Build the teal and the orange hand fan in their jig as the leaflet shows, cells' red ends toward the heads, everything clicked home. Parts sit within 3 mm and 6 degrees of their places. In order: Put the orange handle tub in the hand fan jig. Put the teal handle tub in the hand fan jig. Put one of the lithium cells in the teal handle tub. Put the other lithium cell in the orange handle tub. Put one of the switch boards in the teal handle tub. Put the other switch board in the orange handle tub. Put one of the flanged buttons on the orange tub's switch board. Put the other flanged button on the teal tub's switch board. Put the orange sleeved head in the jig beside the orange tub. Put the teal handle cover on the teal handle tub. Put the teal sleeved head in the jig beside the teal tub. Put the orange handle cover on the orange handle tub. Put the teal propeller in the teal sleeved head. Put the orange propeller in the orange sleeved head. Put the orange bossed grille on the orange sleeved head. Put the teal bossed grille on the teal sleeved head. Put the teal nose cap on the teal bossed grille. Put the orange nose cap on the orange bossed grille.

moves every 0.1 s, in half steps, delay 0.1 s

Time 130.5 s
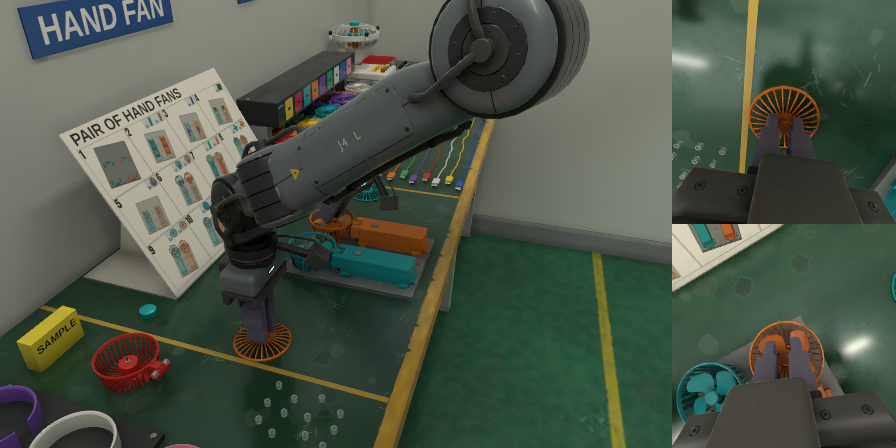C530 R490619467460586532564501577015e570523486 L466627395500600500535500594014e526520353

R502516501e493504508
R502508501
R502506501
hold
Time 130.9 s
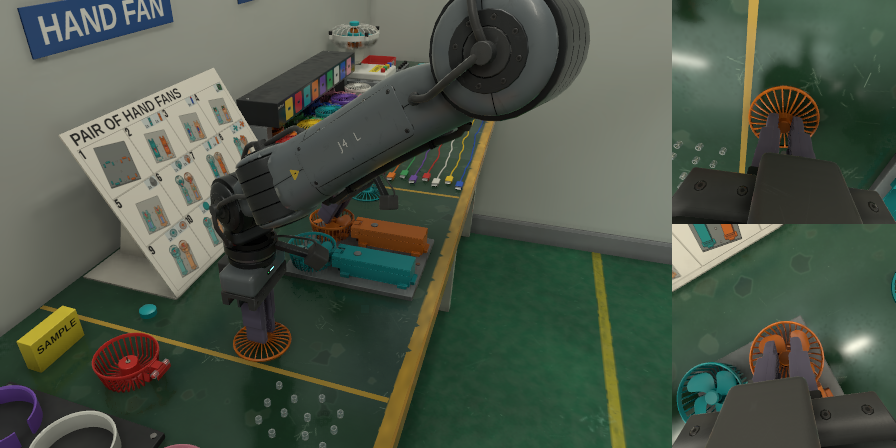C530 R490619467460586531564501577015e569523487 L466627395500600500535500594014e527520353

hold
R500504500
R500502500501500498510
R500502500501500498507
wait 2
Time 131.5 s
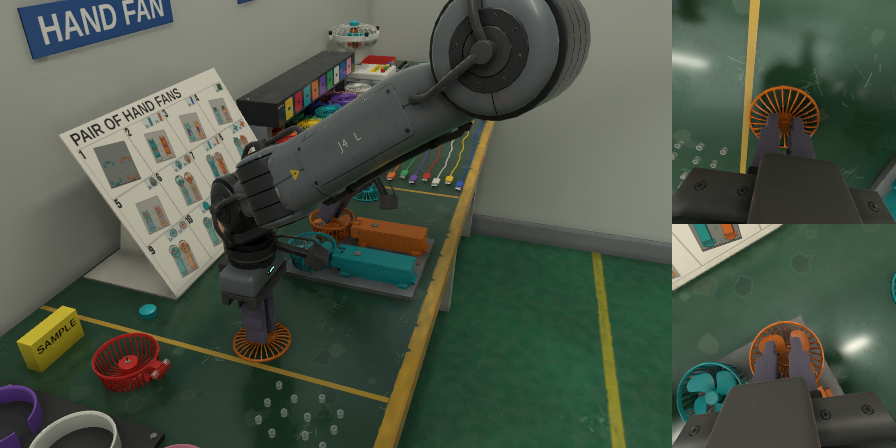C530 R490619467461586531564501577015e569523487 L466627395500600500535500594014e527520353

hold
hold
R499498502 L500498500
R499486502 L500482500
